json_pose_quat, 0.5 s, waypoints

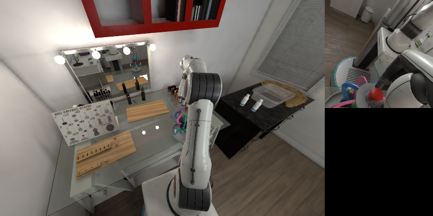R 486 -237 341, 1 -1 -100, -93 37 -1, 16, tips 20 41 176, 21 92 178, 10 64 89, -14 60 80, -31 60 72. Base. Camera 19 127 872, 68 -25 -69, -34 -94 0
{"arm": {"position": [0.486, -0.237, 0.341], "rotation": [0.001, -0.563, 0.826, -0.007], "gripper": 0.016, "thumb": [0.020, 0.041, 0.176], "index": [0.021, 0.092, 0.178], "middle": [0.010, 0.064, 0.089], "ring": [-0.014, 0.060, 0.080], "little": [-0.031, 0.060, 0.072]}, "base": [0.000, 0.000, 0.000]}

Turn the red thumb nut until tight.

{"arm": {"rotation": [0.001, -0.571, 0.821, -0.007], "gripper": 0.022, "thumb": [0.021, 0.036, 0.176], "index": [0.021, 0.097, 0.178], "middle": [0.010, 0.063, 0.097], "ring": [-0.014, 0.059, 0.085], "little": [-0.031, 0.058, 0.074]}}
